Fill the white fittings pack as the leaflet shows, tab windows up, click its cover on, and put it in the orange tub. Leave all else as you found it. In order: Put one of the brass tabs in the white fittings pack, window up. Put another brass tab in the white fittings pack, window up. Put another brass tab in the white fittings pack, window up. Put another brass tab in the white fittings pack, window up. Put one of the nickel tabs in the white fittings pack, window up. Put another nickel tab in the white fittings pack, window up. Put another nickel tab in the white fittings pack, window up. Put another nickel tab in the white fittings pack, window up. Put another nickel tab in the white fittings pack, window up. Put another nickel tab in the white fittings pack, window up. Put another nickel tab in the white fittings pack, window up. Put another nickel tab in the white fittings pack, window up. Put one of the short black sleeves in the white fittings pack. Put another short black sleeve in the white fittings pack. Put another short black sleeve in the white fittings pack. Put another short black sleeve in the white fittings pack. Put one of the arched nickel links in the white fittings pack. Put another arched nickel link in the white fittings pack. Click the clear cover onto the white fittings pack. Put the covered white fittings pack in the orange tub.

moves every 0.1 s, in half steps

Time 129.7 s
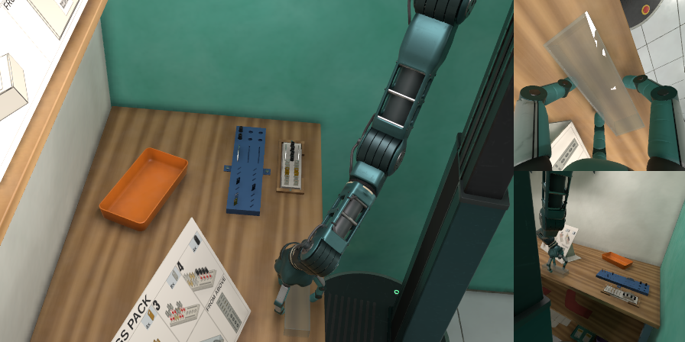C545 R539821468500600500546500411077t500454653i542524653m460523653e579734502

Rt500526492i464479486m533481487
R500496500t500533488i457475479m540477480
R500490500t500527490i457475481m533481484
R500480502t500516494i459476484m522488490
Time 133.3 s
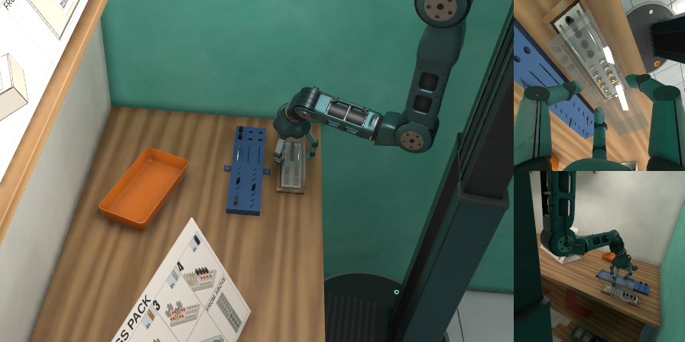C545 R538807577502600500544499410063t500464650i545526652m472516650e604743534

R497522554
R497526520
R498520502
hold
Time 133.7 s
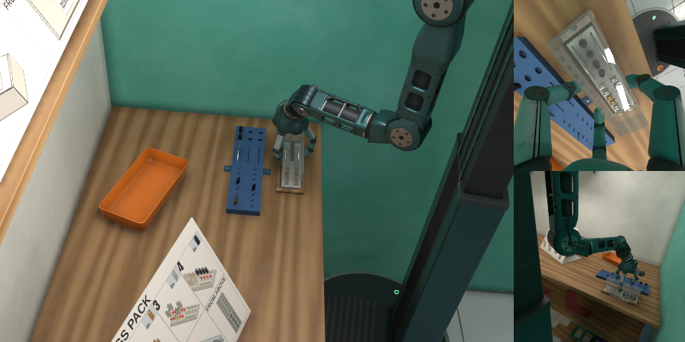C545 R538812584502600501543500410063t500464650i545526652m472516650e601744535

hold
hold
R500504500
R500510498
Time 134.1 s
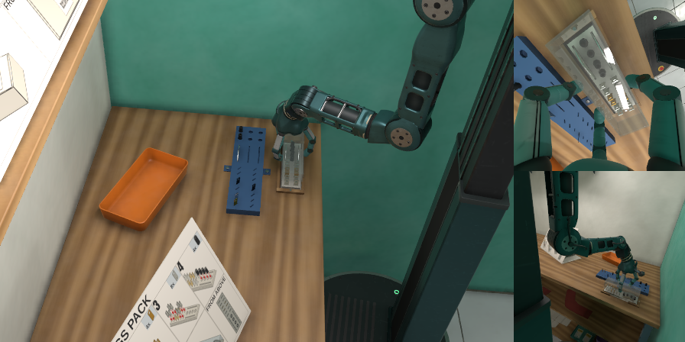C545 R538812584502600501543500410063t500464650i545526652m472516650e601744535

R500516498
R498520500
R498520500
R500518500
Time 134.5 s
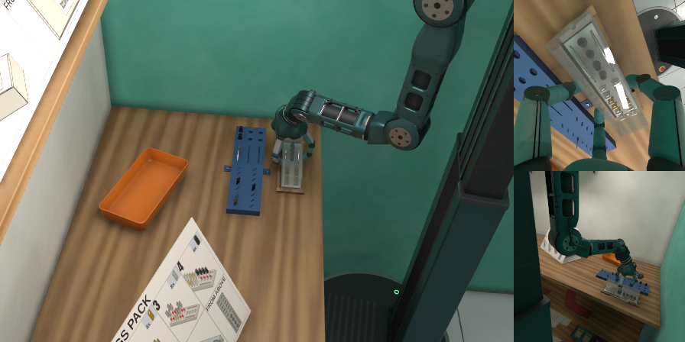C545 R538816584502600501543500410063t500464650i545526652m472516650e600744536

R500514500
R500510500
R500508500
R500506500
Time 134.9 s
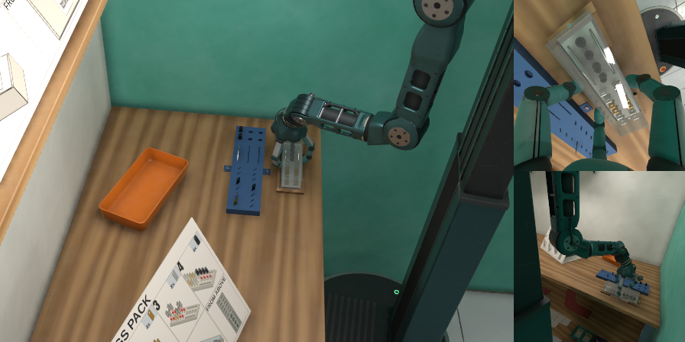C545 R538818584502600501543500410063t500464650i545526652m472516650e600744536

hold
R500502502
R498504502
R498506502
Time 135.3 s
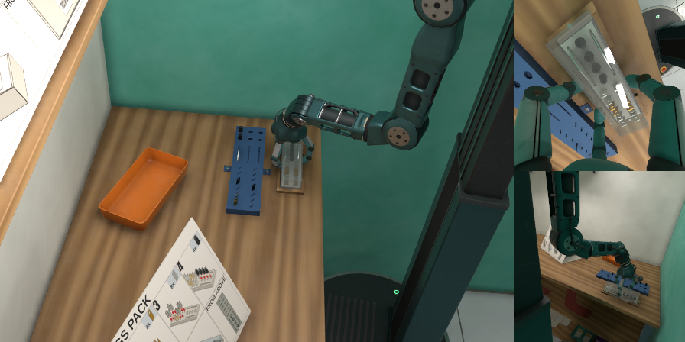C545 R537819584502600501543500410063t500464650i545526652m472516650e599744536

R500508500
R500510500
R500512500
R500516500
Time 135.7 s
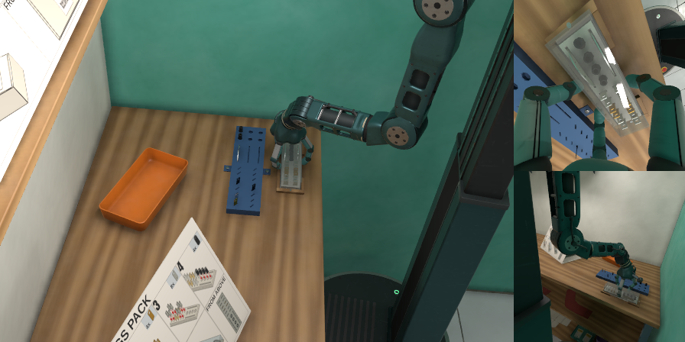C545 R537820584502600501543500410063t500464650i545526652m472516650e599744537

R500520500
R502524498
R502524500
hold
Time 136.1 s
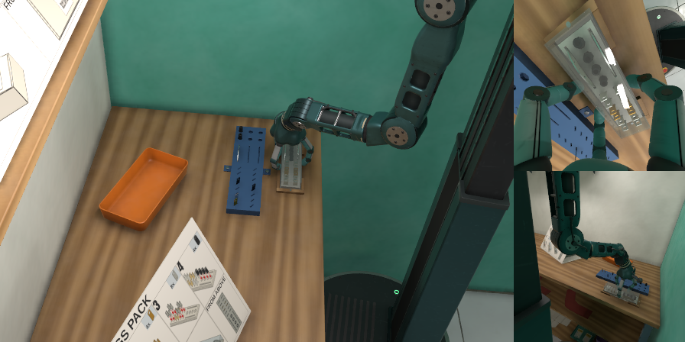C545 R537821584502600502543501410062t500465650i545526651m473516649e598743537

R502520500
hold
R502518500
R502508500
R502498498
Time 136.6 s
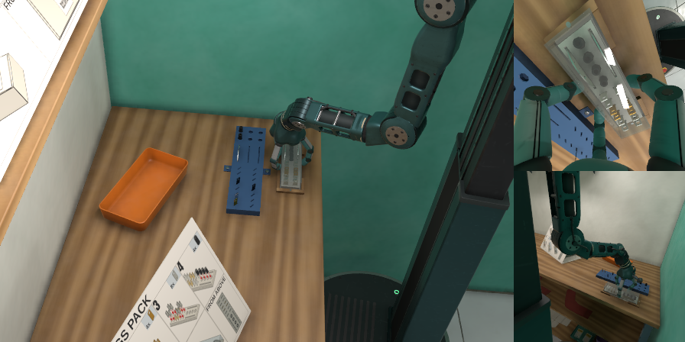C545 R537821584503600502543500410062t500465650i545526651m473516649e598744537

R502492500
R502486500
R502478500t500505499i473484495m507496498
R502470498
